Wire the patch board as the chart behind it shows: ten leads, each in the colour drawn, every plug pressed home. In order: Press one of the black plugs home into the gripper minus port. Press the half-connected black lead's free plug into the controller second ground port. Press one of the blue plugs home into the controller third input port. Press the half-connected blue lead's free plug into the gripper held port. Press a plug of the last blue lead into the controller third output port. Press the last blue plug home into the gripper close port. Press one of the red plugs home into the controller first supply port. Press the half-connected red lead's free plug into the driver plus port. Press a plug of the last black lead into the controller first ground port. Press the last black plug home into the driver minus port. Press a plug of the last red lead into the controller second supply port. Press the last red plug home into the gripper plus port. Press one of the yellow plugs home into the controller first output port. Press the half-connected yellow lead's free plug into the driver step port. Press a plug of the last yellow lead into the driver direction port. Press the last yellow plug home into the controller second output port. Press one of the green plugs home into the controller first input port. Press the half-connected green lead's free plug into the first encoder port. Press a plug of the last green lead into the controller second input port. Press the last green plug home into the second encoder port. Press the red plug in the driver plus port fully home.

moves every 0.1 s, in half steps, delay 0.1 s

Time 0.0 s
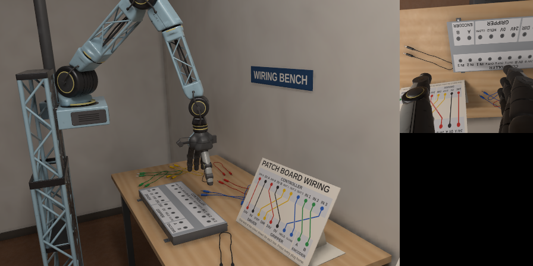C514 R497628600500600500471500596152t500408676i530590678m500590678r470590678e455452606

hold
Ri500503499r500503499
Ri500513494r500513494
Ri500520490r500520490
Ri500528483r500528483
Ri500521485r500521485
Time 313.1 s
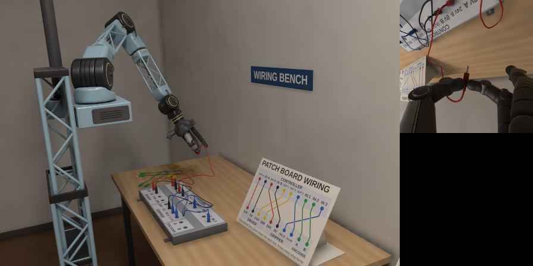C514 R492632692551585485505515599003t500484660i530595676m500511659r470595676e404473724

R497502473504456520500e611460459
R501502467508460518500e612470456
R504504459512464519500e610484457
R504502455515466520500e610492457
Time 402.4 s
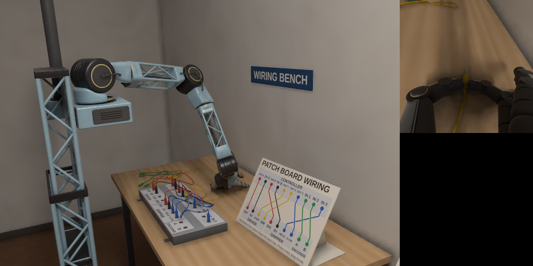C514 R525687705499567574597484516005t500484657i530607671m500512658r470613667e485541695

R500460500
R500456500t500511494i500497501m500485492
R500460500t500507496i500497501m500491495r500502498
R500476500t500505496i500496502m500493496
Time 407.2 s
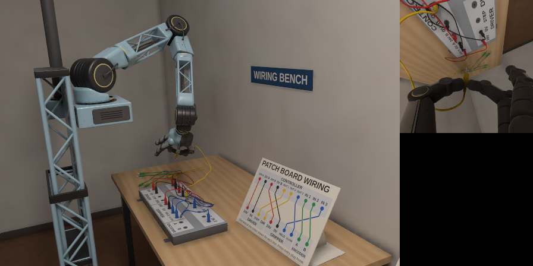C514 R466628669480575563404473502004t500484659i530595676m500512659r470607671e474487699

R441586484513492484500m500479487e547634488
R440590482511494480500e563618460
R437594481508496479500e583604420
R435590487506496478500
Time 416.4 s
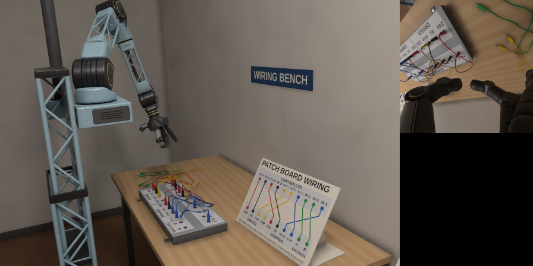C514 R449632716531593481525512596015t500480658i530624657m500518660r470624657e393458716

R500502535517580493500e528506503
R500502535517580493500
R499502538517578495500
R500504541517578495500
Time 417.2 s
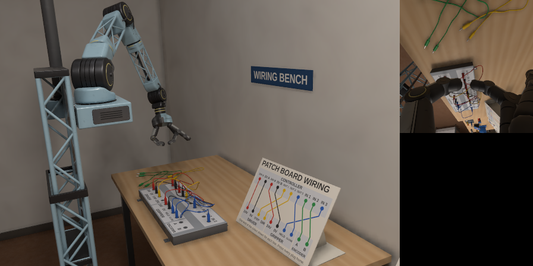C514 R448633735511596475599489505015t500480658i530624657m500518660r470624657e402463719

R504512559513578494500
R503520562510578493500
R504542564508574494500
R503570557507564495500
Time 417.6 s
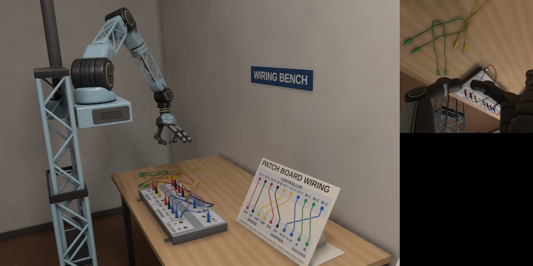C514 R449637746503597478588487455015t500480658i530624657m500518660r470624657e403469722

R504606540505542496500
R503632523505524496500
R503636512504512498500
R501620508504506498500
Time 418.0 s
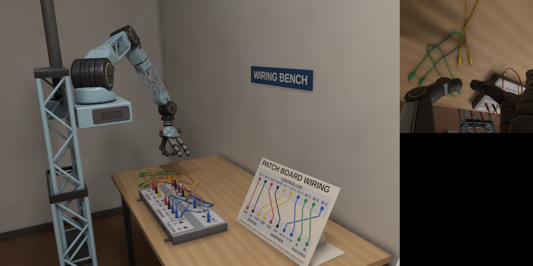C514 R449660755500598479571485431015t500480658i530624657m500518660r470624657e405490730

R501596502
R500574500502500499500
R500548500
R500528500
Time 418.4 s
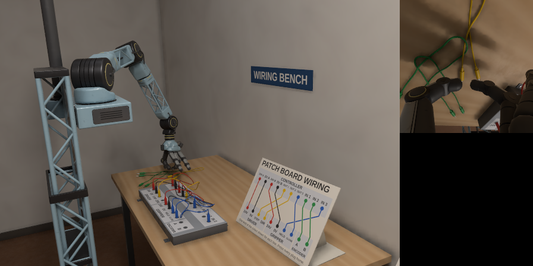C514 R449679756500598479569485429015t500480658i530624657m500518660r470624657e408509734

R499512498
hold
hold
hold
hold
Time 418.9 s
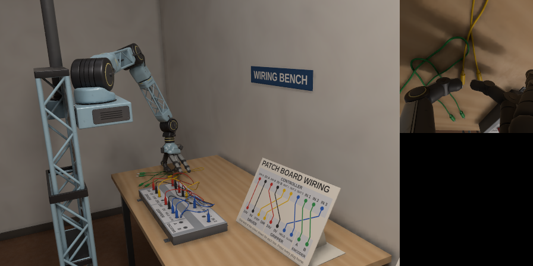C514 R449681756500598480569486429015t500480658i530624657m500518660r470624657e408512734

hold
R497500497502502499500
R491502495502504499500
R489502494
R491504495501502502500
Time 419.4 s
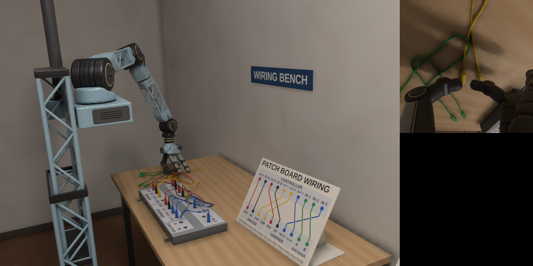C514 R448682755500598481568486428015t500480658i530624657m500518660r470624657e408512734

R495506498
R499510498500502500500
R499512498
R499512498
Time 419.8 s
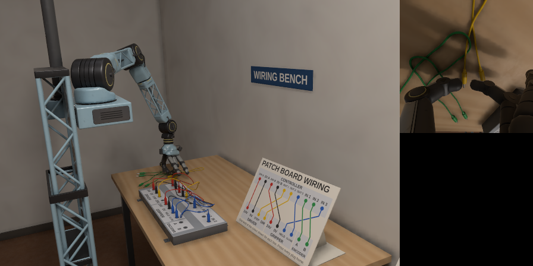C514 R447683755499598481567487427015t500480658i530624657m500518660r470624657e408512734

R500510500
R502510499
R500512500
R500512500
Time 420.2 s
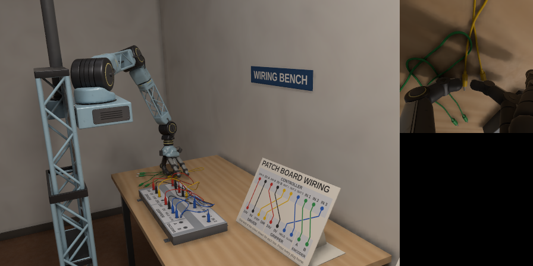C514 R447686755499598481567486427015t500480658i530624657m500518660r470624657e408515735

R500510500
R500510500
R499512498
R501512497
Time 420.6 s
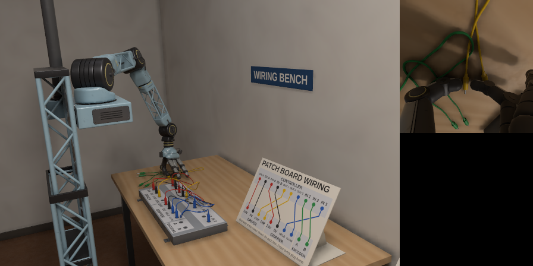C514 R447688755499598481567486427015t500480658i530624657m500518660r470624657e409517735

R502498499
R501498497
Rt500499501
R499500498
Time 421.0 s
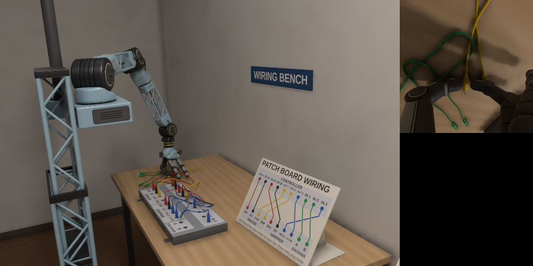C514 R447688755499598481567487427014t500480657i530624657m500518660r470624657e409517735

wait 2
R501502497t500501500m500499500
R501504497t500502499i500500501m500498499
Rt500505498i500496504m500492497r500496503
Rt500509496i500493506m500486493r500493506
Rt500511495i500493506m500484491r500492506
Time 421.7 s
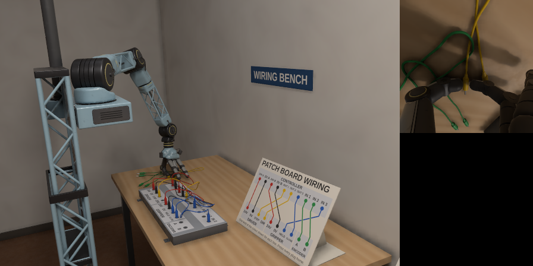C514 R447689755499598481567487427007t500483656i530623659m500513658r470622659e409518735

Ri500492506m500487493r500492506
Rt500510495i500492506m500486492r500492506
R500500500t500510495i500492506m500485492r500492505
R500494500t500511495i500492505m500484492r500492505
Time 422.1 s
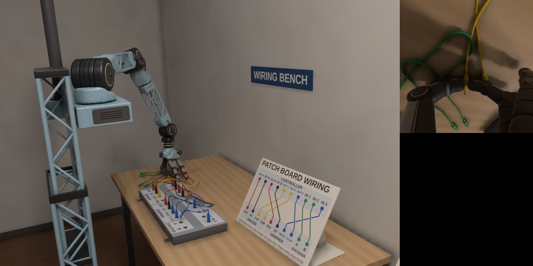C514 R447689755499598481567487427005t500484657i530614665m500513658r470613666e409518735

R500486500i500492505r500492505
R500470500t500511494i500492505m500483491r500492505
R500458500t500512494i500492504m500482490r500492505
R501454502
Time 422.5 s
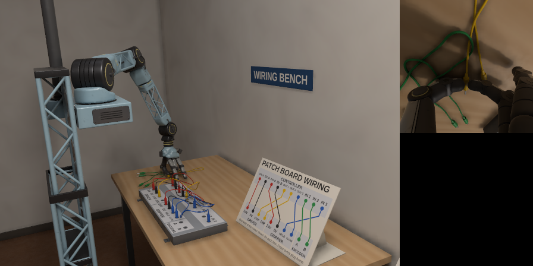C514 R447686755499598481567486427004t500485658i530605672m500513659r470604672e408515735

R502460499
R500476500t500512493i500495502m500482489
R499492498
hold
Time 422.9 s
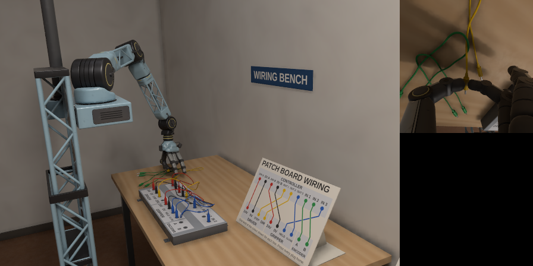C514 R447678755499598481567487427004t500485658i530598675m500513660r470598675e408507734

hold
R504484500500496500500t500511493m500483489
R509464500500494500500t500509494m500485491
R515438504500490500500t500508495m500487492
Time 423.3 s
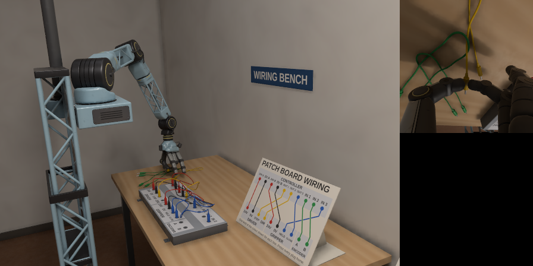C514 R448676755500598481569487429004t500485658i530595676m500513660r470598675e408504733

R520422502500486500500m500488493
R526406504500482500500t500507495
R528398503498482501500t500507496m500489494
R528396505498482501500
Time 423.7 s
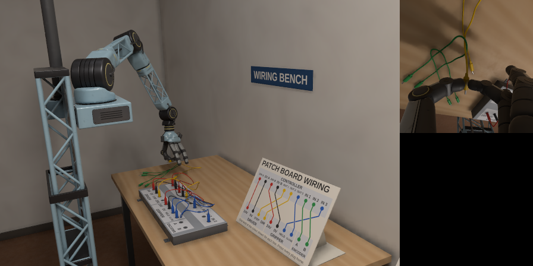C514 R452661755501598482575487435004t500485658i530595676m500513660r470598675e408493731

R528396503498480501500t500506496
R526396504498480501500
R526396504498482501500
R527396506500484500500m500490494
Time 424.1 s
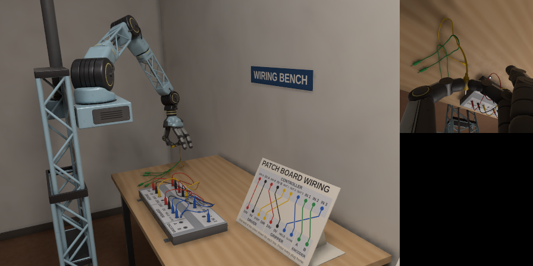C514 R458636756504598482584487448004t500485658i530595676m500513660r470598675e407472723

R528396503499484498500
R526396504497482499500
R524396505498482501500
R526396504498482501500
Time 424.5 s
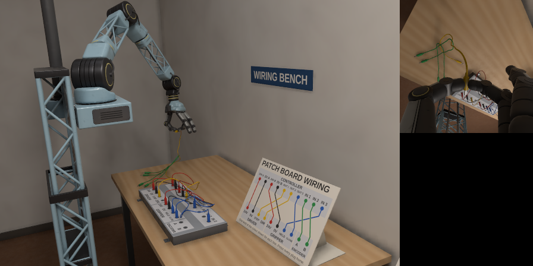C514 R463614757507598483590487459004t500485658i530595676m500513660r470598675e407457715

R528396503498484501500
R526396504498484501500
R524396505500484500500
R525396502500484500500
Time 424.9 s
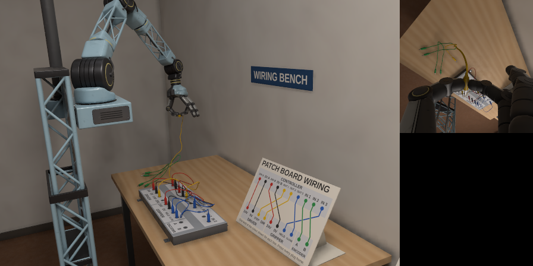C514 R468595758508598483594487469004t500485658i530595676m500513660r470598675e407447708

R525396502498482501500
R524396505498482501500
R524396505498484501500e496460460
R525396502499484498500
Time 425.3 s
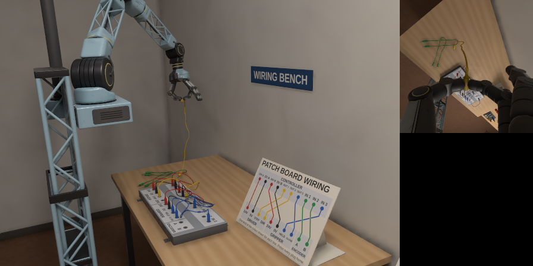C514 R473573758510598485597487481004t500485658i530595676m500513660r470598675e407436698

R523394503500484500500
R523396503498484501500
R526398504498486501500
R523404503498486501500
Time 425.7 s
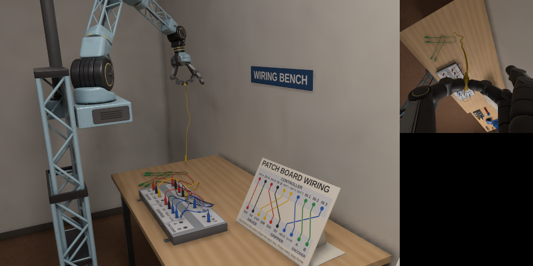C514 R479548759512598486599487494004t500485658i530595676m500513660r470598675e407427687

R517412504500488500500
R514428503500490500500
R513444501500492500500
R510464502498494501500
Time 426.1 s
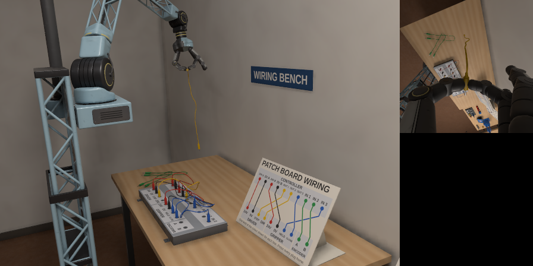C514 R482532759513598487599487502004t500485658i530595676m500513660r470598675e408423682

R505478502
R503490501
hold
hold
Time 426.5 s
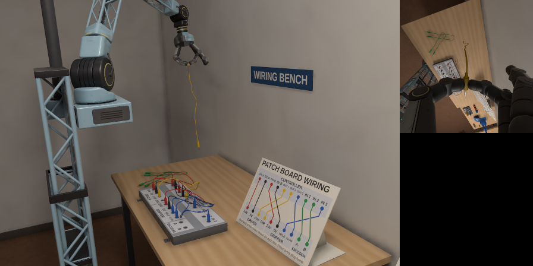C514 R484526760513598487599487505004t500485658i530595676m500513660r470598675e409423681

hold
hold
hold
hold
